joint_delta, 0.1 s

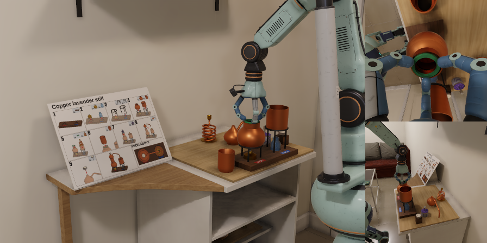R joints -12 -1 128 -1 45 53, 312 76 174, -2 2 -100, 77 -64 -3, 44, tips 0 -32 134, 27 14 133, -24 14 133. Torso joints 256. Base. Camera -761 1359 640, 72 -64 -27, -66 -75 0

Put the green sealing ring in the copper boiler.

R500500500500500500503t500498502i502501500m498501500 B500500500
